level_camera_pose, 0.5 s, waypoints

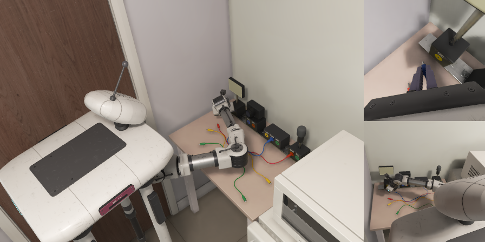R 59 1324 1496, 13 82 56, 99 -15 -1, 10. Base. Camera 1378, -10 67 74, 99 14 0
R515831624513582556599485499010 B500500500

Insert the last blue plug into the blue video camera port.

R520830607534583544586492449000
